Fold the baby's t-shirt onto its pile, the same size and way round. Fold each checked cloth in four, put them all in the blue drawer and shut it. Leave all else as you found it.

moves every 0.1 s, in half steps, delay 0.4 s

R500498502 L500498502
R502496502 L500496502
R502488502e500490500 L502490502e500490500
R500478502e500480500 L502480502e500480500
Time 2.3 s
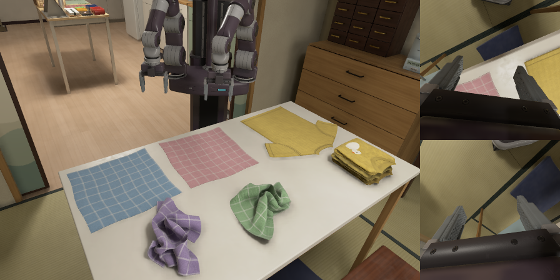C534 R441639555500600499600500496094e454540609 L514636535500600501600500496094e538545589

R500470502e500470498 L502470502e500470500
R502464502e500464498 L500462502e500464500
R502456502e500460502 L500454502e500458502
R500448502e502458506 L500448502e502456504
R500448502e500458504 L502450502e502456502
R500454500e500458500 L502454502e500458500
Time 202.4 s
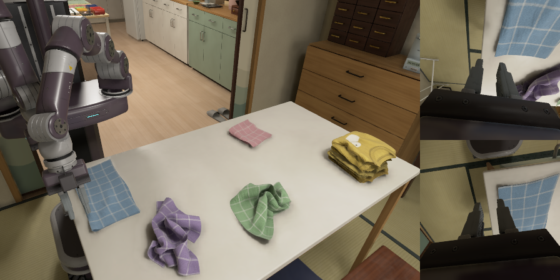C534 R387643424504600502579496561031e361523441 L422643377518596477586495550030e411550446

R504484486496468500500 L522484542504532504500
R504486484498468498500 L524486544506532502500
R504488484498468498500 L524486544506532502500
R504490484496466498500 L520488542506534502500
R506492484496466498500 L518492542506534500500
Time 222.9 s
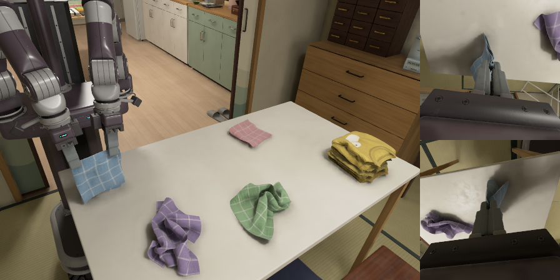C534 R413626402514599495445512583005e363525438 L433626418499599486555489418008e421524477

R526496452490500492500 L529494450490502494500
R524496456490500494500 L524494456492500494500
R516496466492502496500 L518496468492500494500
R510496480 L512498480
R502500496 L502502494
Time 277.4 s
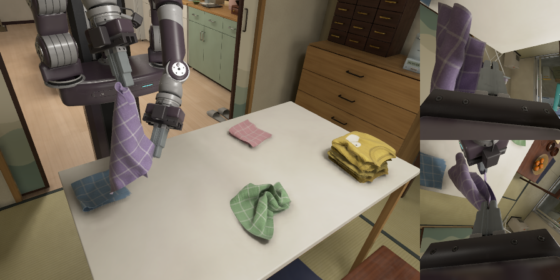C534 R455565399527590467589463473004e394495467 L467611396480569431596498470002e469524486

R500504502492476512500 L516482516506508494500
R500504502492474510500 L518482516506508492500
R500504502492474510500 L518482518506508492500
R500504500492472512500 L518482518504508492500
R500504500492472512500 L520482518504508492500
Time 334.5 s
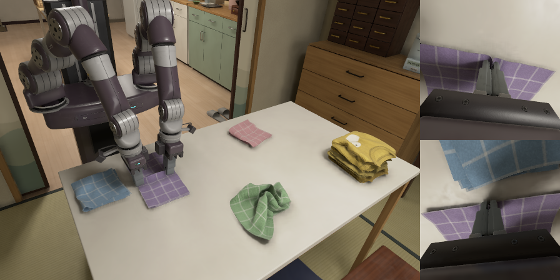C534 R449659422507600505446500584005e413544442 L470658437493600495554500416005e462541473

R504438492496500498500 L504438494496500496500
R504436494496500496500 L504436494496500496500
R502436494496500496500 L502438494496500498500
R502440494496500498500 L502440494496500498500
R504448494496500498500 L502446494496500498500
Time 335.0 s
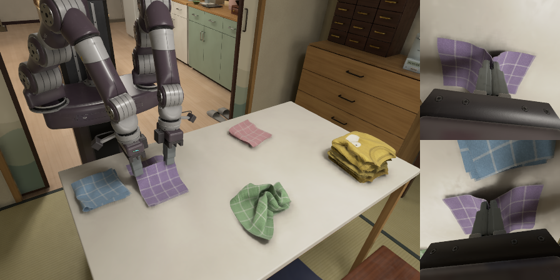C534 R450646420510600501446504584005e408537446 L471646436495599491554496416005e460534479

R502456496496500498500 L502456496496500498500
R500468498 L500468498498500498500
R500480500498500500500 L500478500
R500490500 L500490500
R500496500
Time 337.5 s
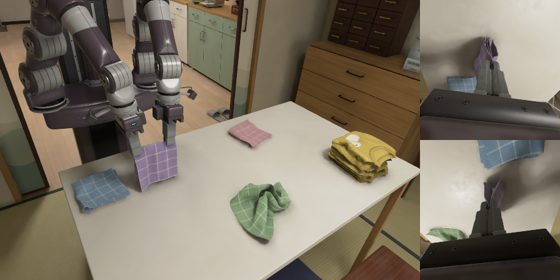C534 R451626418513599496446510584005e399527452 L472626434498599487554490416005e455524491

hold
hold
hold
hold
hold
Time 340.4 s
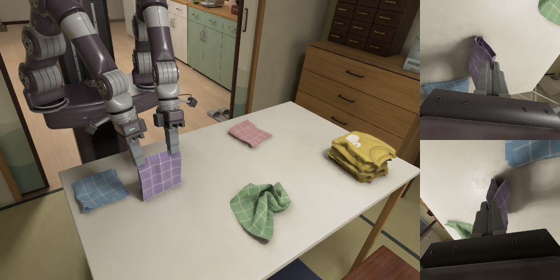C534 R454630411526595480449531580005e399527452 L475630427509595469551469420005e455525489

R482516526504500502500 L482516528504500502500
R482518528504500502500 L482520528504500502500
R480524532504500504500 L480524530504500504500
R478528532504500504500 L478528532506500504500
R478530532506500504500 L478530534506502504500
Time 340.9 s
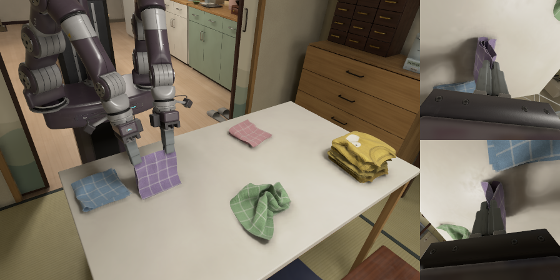C534 R450634417524595482448528581005e399527453 L471634433508595471552471419005e454525490

R478530532506500504500 L478530532506500504500
R480528532506500502500 L480528530506500502500
R482524530504500502500 L482526528504500502500
R482522526504500502500 L482524528504500504500
R482522528504500502500 L482522528504500504500
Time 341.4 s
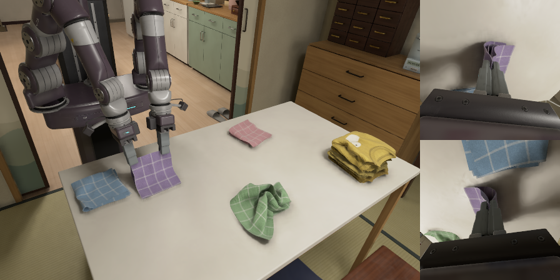C534 R445641425521597486448523582005e400528454 L466641441505597476552477418005e453526489

R482522528504500504500 L482522528504500502500
R482522528506500504500 L482522528504500502500
R484520526 L482520528504500502500
R484518524504500502500 L484518524504500502500
R486516522504500502500 L486518522504500502500
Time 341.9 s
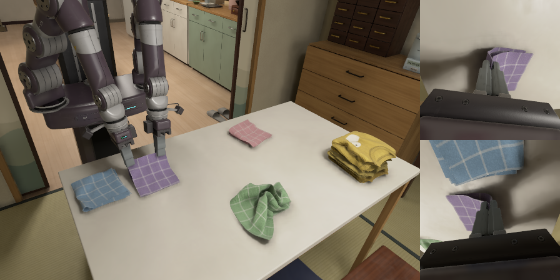C534 R440649434519598491447518583005e404530454 L461649449502598480553482417005e453529486

R488514520 L486514520504500502500
R490510518502500500500 L488512518502500502500
R492508512 L492508512502500502500
R494504508502500502500 L494504508
R496502504
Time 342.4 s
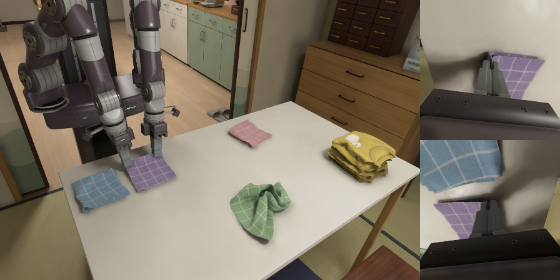C534 R436654439516599494447514584005e406532454 L457655455500599484553486417005e452533487

L500500502500500500490
hold
L498500502
hold
hold
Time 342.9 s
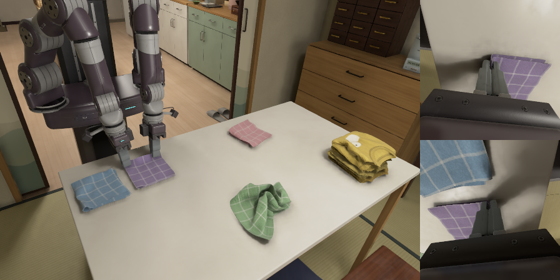C534 R434657442515599496447512584005e406534455 L455657458499599485554488416005e451534488

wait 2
R498498502500500500504 L496500504502500502510
R496498504502500500512 L496500506502500502512
R494496508 L494500508502500502500
R492496510504500502500 L492496508502500502500
R490496514 L490496514504500502500
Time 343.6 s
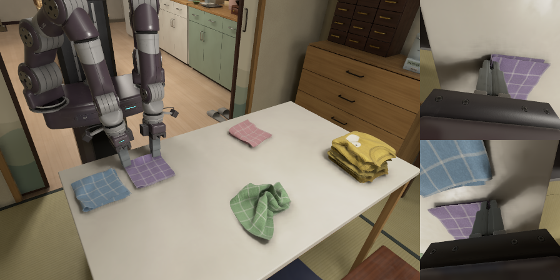C534 R434657442515599496447512584005e406534455 L455657458499599485553488416004e451534488

R488498518504500504500 L490498518506500502500
R488498522506500504500 L486498520506500504500
R486496522506500504504 L486496520504500504504
R486496518504500502500 L488496520504500502500
R490494514504500502504 L490494514504500502503
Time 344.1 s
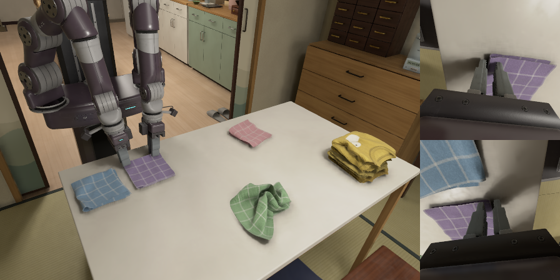C534 R433656445514599498447509584017e405534456 L454656460497599488554491416016e451534488

R496486504 L498486506
R498474496502500502504 L504474500502500502503
R498460490 L510458496
R498448484502500500503 L514448494502500502503
R498442482 L516444494
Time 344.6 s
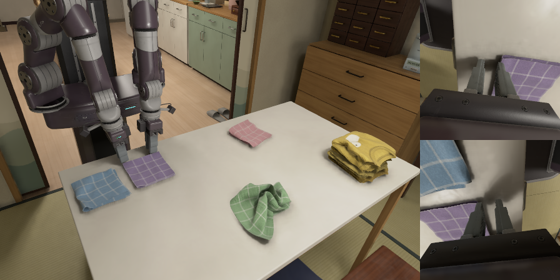C534 R430655449511599503446503584022e404532457 L451655465495600492554496416023e450532489

R498446484500500502500 L516446494
R500458486 L512456494
R500470490 L510470496
L504484498
R498496500 L500494500
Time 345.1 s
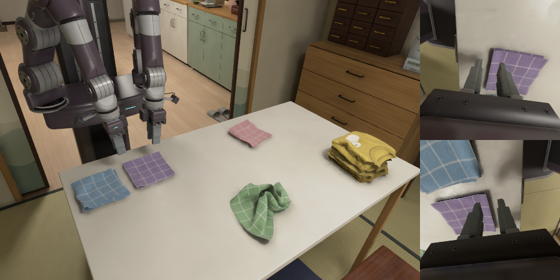C534 R430643445511599504446502584029e396525459 L454643463493600493554498416029e451524495

hold
hold
hold
hold
hold
L498500500
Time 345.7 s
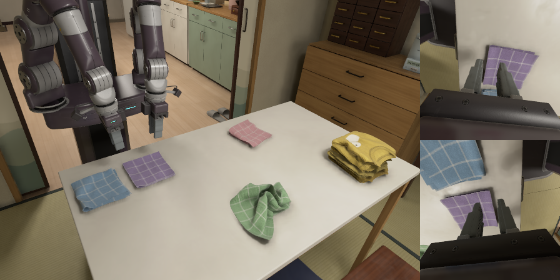C534 R430637443510599504447502584029e392522461 L456637462493600494554498416029e450521500

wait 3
R502498498 L500498500500498500500
R504498494502504498500 L504498496500496502503
R504498490502508496500 L510498490498492502500
R506498484502512496503 L514498486496488504500
R510496478502516496500 L516496482496484504500
R514496472504520494500 L520496478496482506500
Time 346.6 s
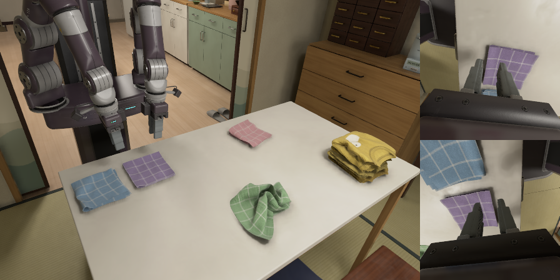C534 R430637443510599504447502584029e392522460 L456638462493600494554498416029e450521500

R514496468504522492500 L524496472494478506500
R516496462502524490500 L528496470494474506500
R518496460502528490500 L532494466492472506500
R520494458502530490503 L534494464490472508503
R520494454502530488500 L534494462490470508500
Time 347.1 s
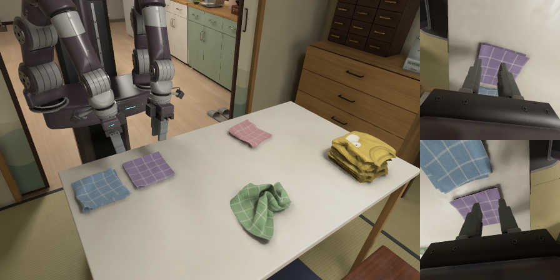C534 R432637438514599506458501591032e392523457 L460637458490599490564499423032e453522498

R520494452502532488500 L536494462490468506500
R521494450502534488500 L538494460488466506500
R523492448500532488500 L540494458488466506500
R523494448498532488500 L540494458488466504500
R523494446498534486500 L540492458486466502503
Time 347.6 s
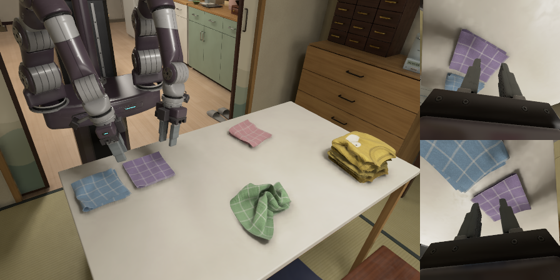C534 R438636426525597503483501599035e392525452 L469636447487597480582500443035e459525495

R521492448498534486503 L540492460486468502500
R521492450496532488500 L540492460486468502500
R521494450496532488500 L540494460488468502500
R518494452496530488500 L538494464488470502500
R516494456496528490500 L534492466488472500500
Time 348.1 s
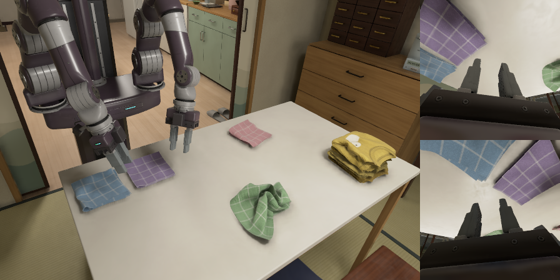C534 R444635409537593493518500598035e392528446 L481635434491593464597499475038e464528492

R514492460496526492500 L532492470488474498500
R512492464494524492500 L528494472490478498500
R512494466494520492500 L524494476492480498500
R510496474496516494500 L520494480492482498500
R506496478496514496503 L518494484494486500503
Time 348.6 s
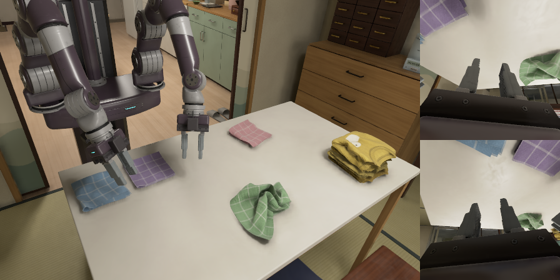C534 R449634397542589480543500590038e394530443 L491634425500589454600500501038e466531490

R504496486498510498500 L512496490496492500500
R502496492498506498500 L506498494498494498500
L502496498
hold
R500498502
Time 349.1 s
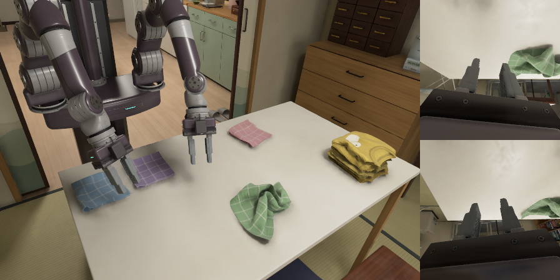C534 R452633389542585469559500581040e396532441 L498633418510585449598500519041e467533488

hold
hold
hold
R498494502 L498494502
R498482502e502484496 L498482502e502484498
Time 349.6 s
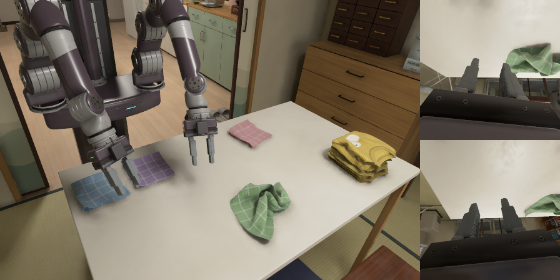C534 R452632387542585468561500579041e396532441 L499633417512585449598500522041e467533487

R498468502e504468496 L498468502e504468496
R498454500e502456496 L500454500e504456496
R498446500e500452500 L500446502e502452500
R500442500e498450502 L498444502e500450502
R498448502e500454500 L498448502e500454500
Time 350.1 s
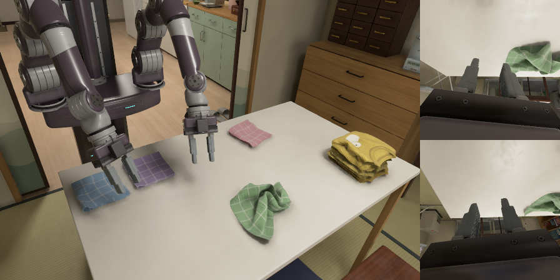C534 R452630387542585468561500579041e396531441 L499630417512585449598500522041e467532487

R498452502e500456500 L498452502e502456498
R498458502e502460498 L498458502e502460498
R500466502e504464496 L498466500e504466496
R498480502e506476494 L500478500e504476494
Le504490496
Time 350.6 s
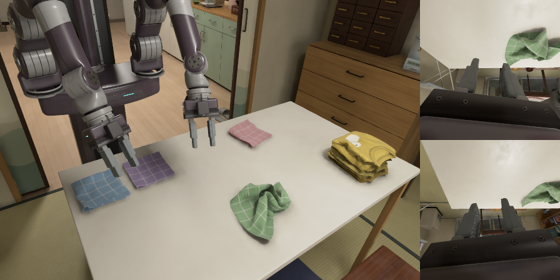C534 R452616387542585468561500579041e396517441 L499616417512585449598500522041e467518488

L498498502
hold
R498496502
hold
B500503500
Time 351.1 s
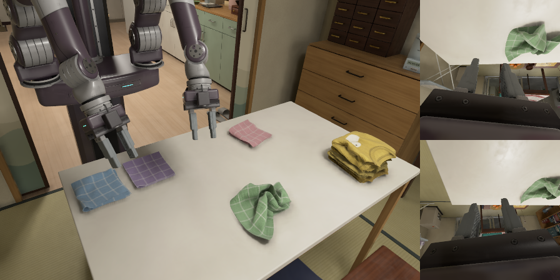C534 R452610387542585468561500579041e396510441 L499610417512585449598500522041e468510487

B501511500
B503524501
B505538501
L510500508498500502500 B506549501
B506556501
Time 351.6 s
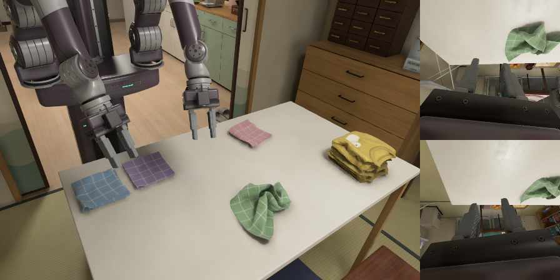C534 R453610387542585468561500579041e397510441 L499610417512585449598499522041e468510487

B507559502
B507560502
B507557502
B506551501
L496498500 B505542501
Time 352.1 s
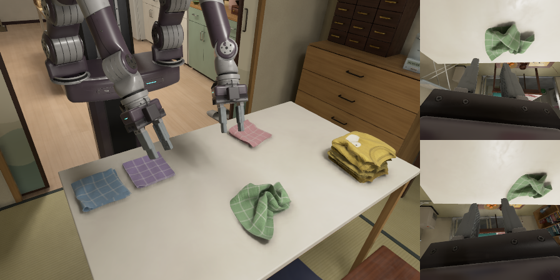C534 R476610399542585468560500580041e416510450 L522610428512585448597500522041e488510497

B503530501
B502517501
hold
hold
hold
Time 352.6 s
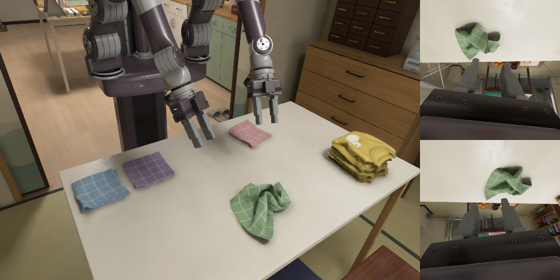C534 R502610411542585468560501580041e443510463 L548610442512585448597501523041e514510510

hold
hold
hold
hold
hold
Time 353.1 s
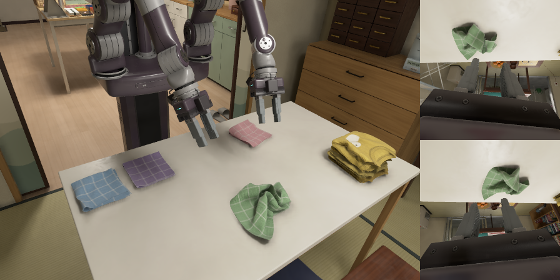C534 R503610412543585468560500580041e447510465 L549610442512585448597500523041e518510512

hold
B507496499
B518490497
B526486496
B524487496
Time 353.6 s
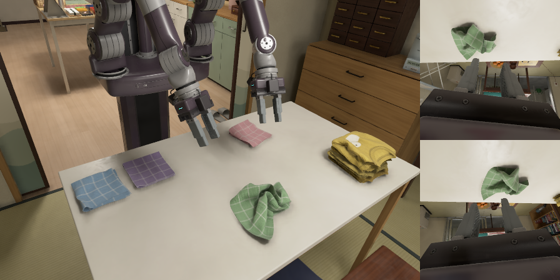C534 R504610412543585468560500580041e447510465 L550610442512585448597500523041e518510512

B513492498
hold
hold
hold
hold
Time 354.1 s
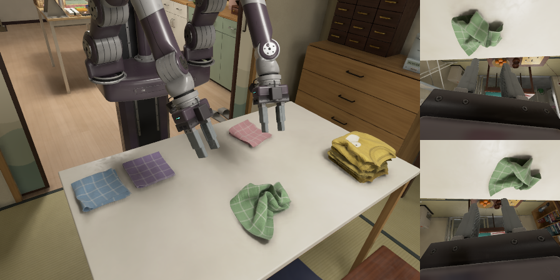C534 R504611399542585468561500579041e447510455 L550611428511585449598500522041e519511501

hold
hold
hold
hold
hold
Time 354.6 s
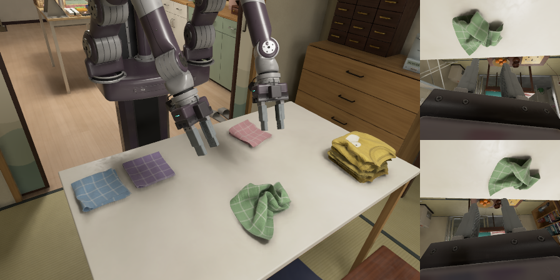C534 R503610401542585468561500579041e447510454 L550610430511585448598500522041e518510500

R506506496500502500500
R514514488500506500497
R524522482498510498500
R532528478498512498500
R528524480498510498500
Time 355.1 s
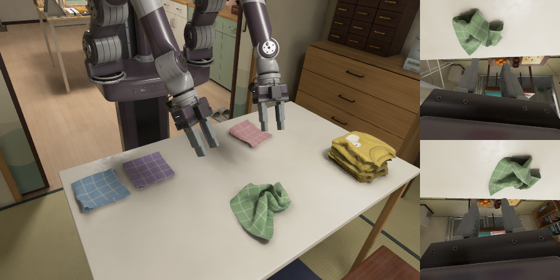C534 R503610401542585467561500579041e447509454 L549610430511585448598500522041e518510500

R520516484498508498500
R516510488498508500500
R514512488498508500500e516522492 Le502502498
R518512488498506500500
R516514488498506500500e510530498
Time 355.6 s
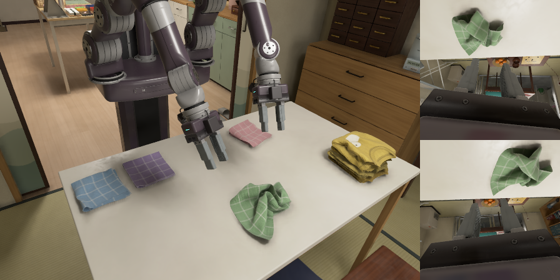C534 R510617395540584463567500574038e453516450 L550610430511585448598500522041e518510500

R526516480498510500497
R540538470498518500500e528572496 Le498506502
R558544459496522500500e536596496
R562556457498524502500e544604490
R570550453500524500496e550606489
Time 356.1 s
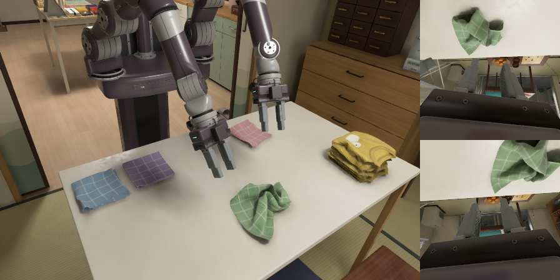C534 R515622391539582459573500569035e460522446 L549610430511585448598500522041e519510500

R570554457498524498500e550616489
R556550461496520498500e536614492
R546538464494516496500e526608496
R538530472496514496500e516604502
R526520482496510498500e510588502
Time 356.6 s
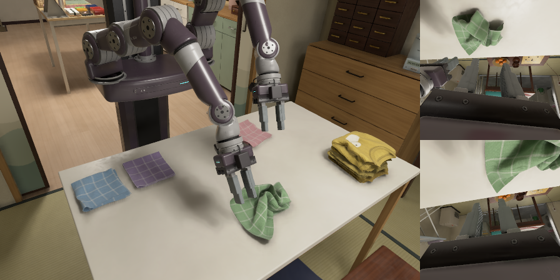C534 R530635380530581450585501553031e469541444 L550610430512585448598500522041e518511501

R514510490496506498500e506560506
R504502496498502498500e502528502
Re500510500
hold
R498498502
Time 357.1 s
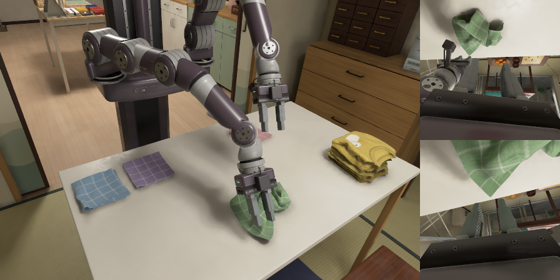C534 R540645373524580445591501541031e476569443 L550610430511585448598500522041e518511501

hold
R498500502
R496504502500498500500
R496512502500496500500
R496520500498492498500
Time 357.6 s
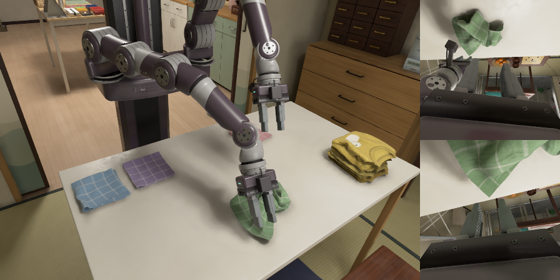C534 R541645372524579444591501541031e476572444 L550610430511585448598500522041e518511501

R496524500498490498500
R498526500498490498500
R498526502498492498500
R496524502498494500500
R496520502500496500500
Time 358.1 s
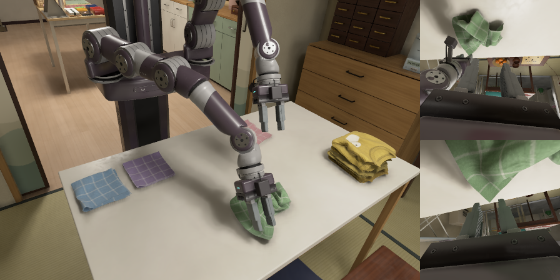C534 R541649372527579445589501545031e476574443 L550610430511585448598500522041e518511501

R498514502
R498510502
R496508502
R496506502
R496506504500500500497
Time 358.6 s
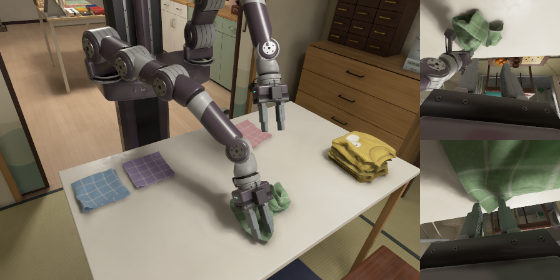C534 R541656372531578446587501550031e475580443 L550610430511585448598500522041e518511501

R496508502500500500509
hold
hold
hold
hold
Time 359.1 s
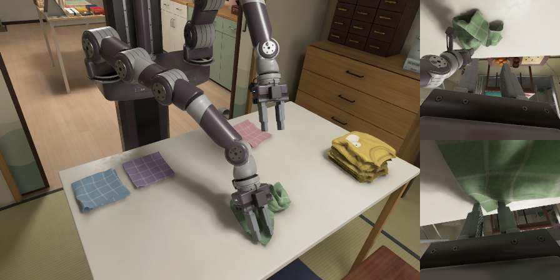C534 R541657372531578446586501550029e474583443 L550610430511585448598500522041e518511501

R494508504500500502495
hold
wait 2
R494508504502500500495
hold
hold
